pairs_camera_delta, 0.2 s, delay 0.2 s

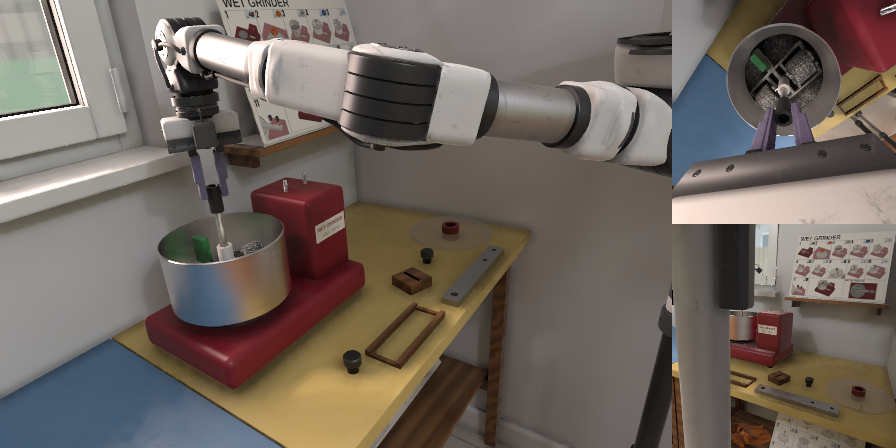R -200 -56 733, 8 92 38, 92 -22 33, 22. Base. Camera 498, -8 -92 -38

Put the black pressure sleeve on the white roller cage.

position x=+3 y=+38 z=+16 rotation rx=+0.1 ry=+0.0 rz=+0.1 grip=-22 | base forward=+0 left=+0 turn_left=+0.0
